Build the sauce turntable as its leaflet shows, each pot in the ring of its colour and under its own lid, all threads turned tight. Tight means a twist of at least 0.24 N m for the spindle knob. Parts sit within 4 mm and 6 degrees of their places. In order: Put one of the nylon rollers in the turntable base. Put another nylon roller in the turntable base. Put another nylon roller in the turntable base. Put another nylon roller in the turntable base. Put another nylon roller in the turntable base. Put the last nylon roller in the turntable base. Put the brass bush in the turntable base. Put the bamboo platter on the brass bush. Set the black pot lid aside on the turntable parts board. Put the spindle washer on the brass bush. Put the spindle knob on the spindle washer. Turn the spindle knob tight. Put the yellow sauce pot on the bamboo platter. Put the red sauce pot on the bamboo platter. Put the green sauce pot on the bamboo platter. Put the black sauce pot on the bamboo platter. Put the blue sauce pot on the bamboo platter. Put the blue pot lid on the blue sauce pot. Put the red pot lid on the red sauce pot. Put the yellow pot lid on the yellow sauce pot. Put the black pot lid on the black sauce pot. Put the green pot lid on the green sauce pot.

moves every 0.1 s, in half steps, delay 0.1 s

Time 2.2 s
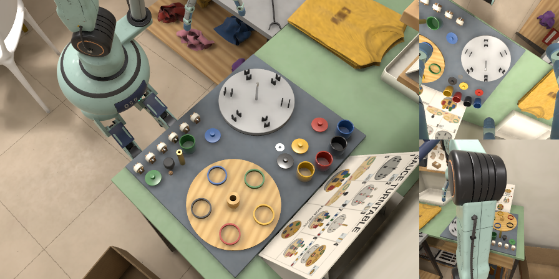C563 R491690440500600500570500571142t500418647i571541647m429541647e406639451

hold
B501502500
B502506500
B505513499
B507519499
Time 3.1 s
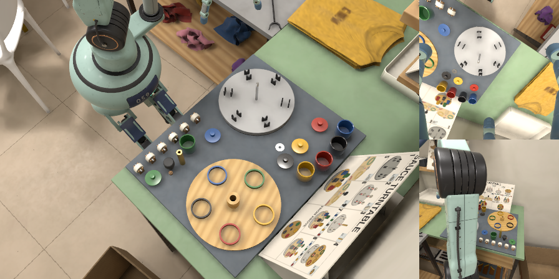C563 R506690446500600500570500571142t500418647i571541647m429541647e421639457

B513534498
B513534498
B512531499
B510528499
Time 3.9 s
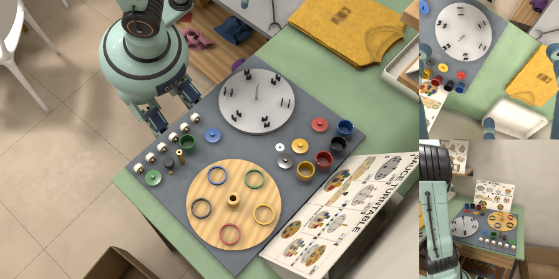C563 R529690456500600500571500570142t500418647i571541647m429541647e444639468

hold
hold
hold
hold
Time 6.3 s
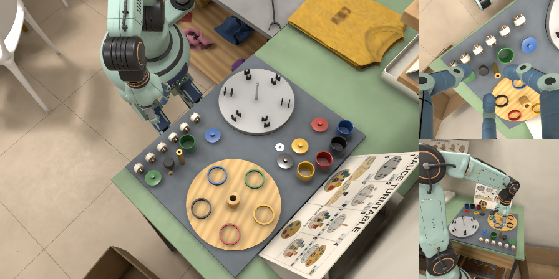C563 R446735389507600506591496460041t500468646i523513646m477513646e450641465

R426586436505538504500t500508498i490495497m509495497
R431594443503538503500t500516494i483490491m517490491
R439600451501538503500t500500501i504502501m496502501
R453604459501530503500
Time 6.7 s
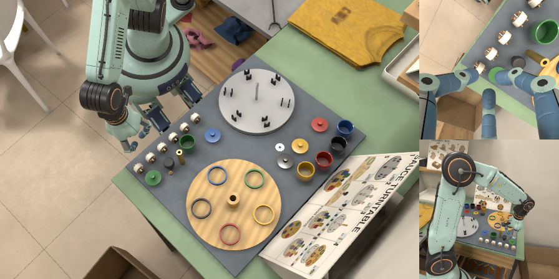C563 R431755376508599507576499435013t500481643i511506641m489506641e445647442

R467600470501518503500
R481580483499508502500m494504502
R492560492
R498532499
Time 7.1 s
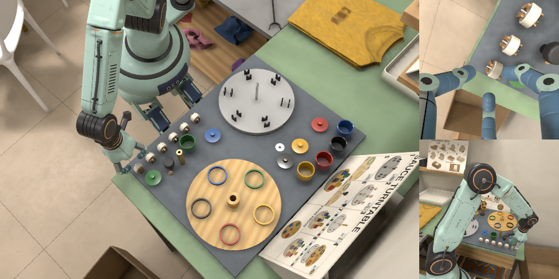C563 R426773372508599508570500429039t500472647i523514646m476514646e442653429

R500512500
hold
hold
R504514500500502500500
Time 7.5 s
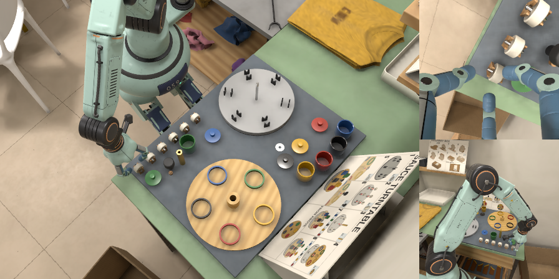C563 R426774372507599507570500429039t500472647i524514646m476514646e442654428

R506526501
R504532502
R502530501
R502524501
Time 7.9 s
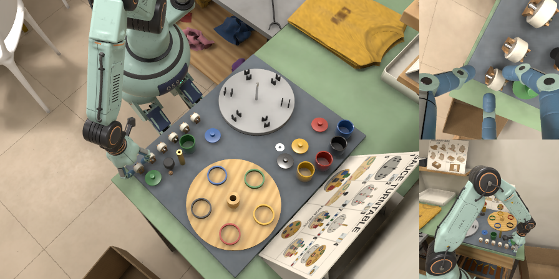C563 R427780372507599507570500428039t500472647i524514646m476514646e441656425

R500516500
R500508500
hold
hold
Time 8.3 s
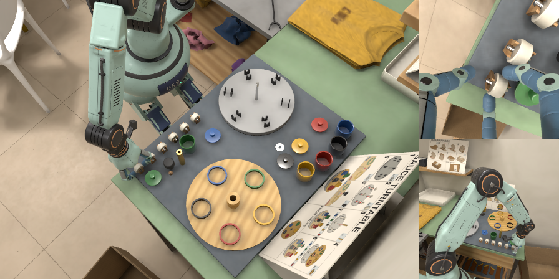C563 R427783372507599507570500428039t500472647i524514646m476514646e441657424

hold
Ri496498501m503498501
hold
Rm504498501
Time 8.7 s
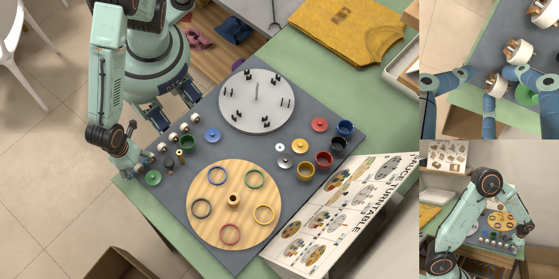C563 R427783372507599507570500428036t500472647i522513647m478513647e441657424

Ri496498501m504498501
hold
Rm504498501
Ri496498501
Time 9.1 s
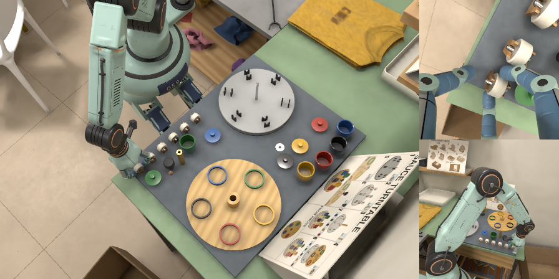C563 R427783372507599507570500428034t500472647i521512649m479512649e441657424

hold
Ri496499501m504499501
Ri495500501
hold
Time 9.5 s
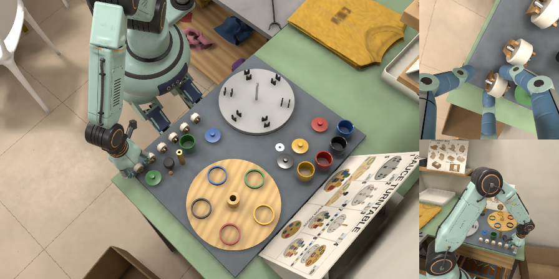C563 R427783372507599507570500428034t500472647i521511651m480511651e441657424

hold
R500492500
R500482500
R500470500
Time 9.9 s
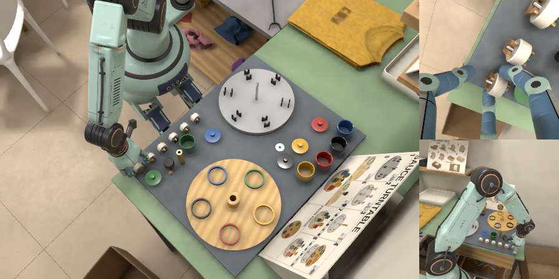C563 R427781372507599507570500428034t500472647i520512652m480511651e441656425

R502460501
R511444505
R527438514502502501500
R562458532501510503500
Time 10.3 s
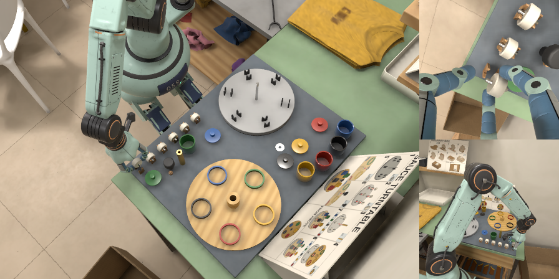C563 R430769374507599507569500428034t500472647i520512652m480511651e444651433

R599484548501524503500
R614494558502554505500
R614498558501582507500
R614500558500596509500
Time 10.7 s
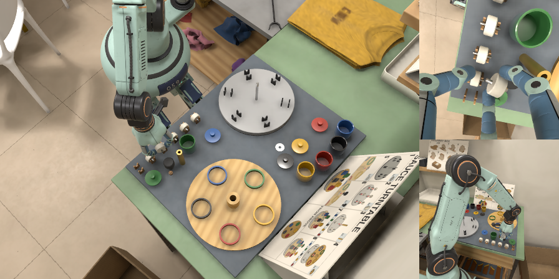C563 R453767385505600505536503407034t500472647i520512652m480511651e452646446

R614500559501598507500
R614500559499596506500
R611500556498594505500
R613500557498592504500
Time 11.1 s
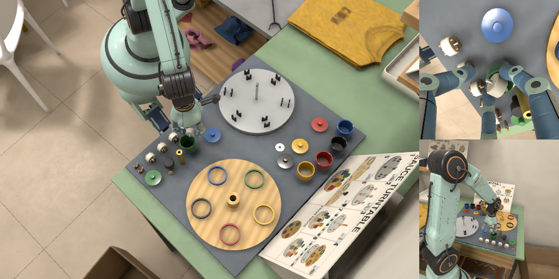C563 R478767398501600502465502406034t500472647i520512652m480511651e456644455

R616502558497588501500
R611502556498556499500
R604502553501522498500
R576508536
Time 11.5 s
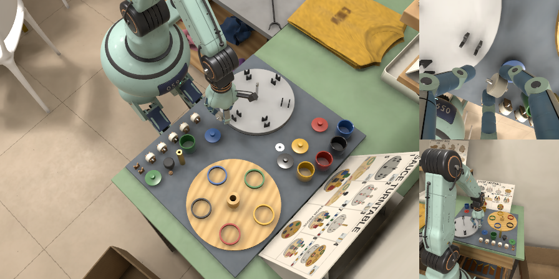C563 R501767410500600500430500429034t500472647i520512652m480511651e460644456

R546516520
R524516511501500498500
R510510507
R505504502
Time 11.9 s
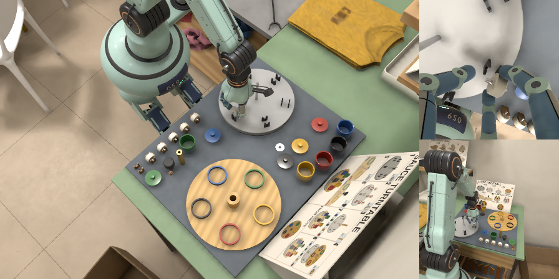C563 R508770413500600500429500429034t500472647i520512652m480511651e464646455

hold
hold
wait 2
R504502502
R505506502
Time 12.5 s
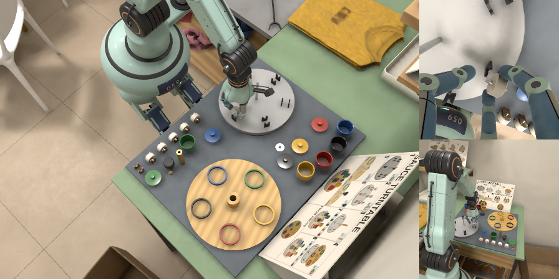C563 R508770413500600500429501429034t500472647i520512652m480511651e464646454

R504510502
R499516502
R499522502
R500524500
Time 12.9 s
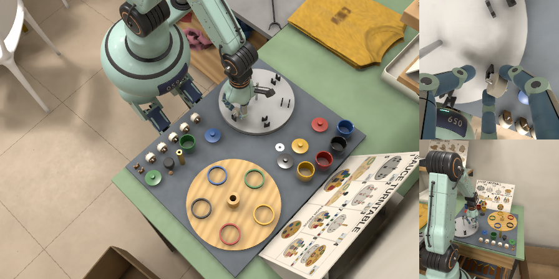C563 R509773414500600501430501429034t500472647i520512652m480511651e466647453

R501522498
R500516500
hold
R500502500
